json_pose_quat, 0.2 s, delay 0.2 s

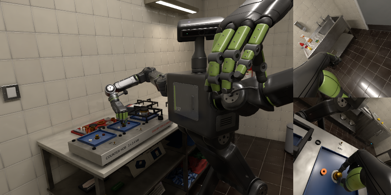R 222 -446 955, 0 2 -100, -17 99 2, 3, tips 11 34 124, 17 59 126, 7 45 72, -10 41 63, -22 40 57. L 324 427 1302, 0 0 -100, -100 0 0, 96, tips 15 12 123, 21 -106 124, 4 -106 125, -13 -107 122, -28 -104 102. Base. Camera 598 635 1350, -44 -87 -21, -88 46 -6
{"right": {"position": [0.222, -0.446, 0.955], "rotation": [0.000, -0.086, 0.996, 0.010], "gripper": 0.003, "thumb": [0.011, 0.034, 0.124], "index": [0.017, 0.059, 0.126], "middle": [0.007, 0.045, 0.072], "ring": [-0.010, 0.041, 0.063], "little": [-0.022, 0.040, 0.057]}, "left": {"position": [0.324, 0.427, 1.302], "rotation": [0.000, 0.707, -0.707, 0.000], "gripper": 0.096, "thumb": [0.015, 0.012, 0.123], "index": [0.021, -0.106, 0.124], "middle": [0.004, -0.106, 0.125], "ring": [-0.013, -0.107, 0.122], "little": [-0.028, -0.104, 0.102]}, "base": [0.000, 0.000, 0.000]}

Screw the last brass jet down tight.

{"right": {"position": [0.223, -0.446, 0.955], "rotation": [0.000, -0.085, 0.996, 0.010], "gripper": 0.011, "thumb": [0.013, 0.029, 0.124], "index": [0.018, 0.064, 0.125], "middle": [0.007, 0.045, 0.071]}, "left": {"rotation": [0.000, 0.707, -0.707, -0.001]}}
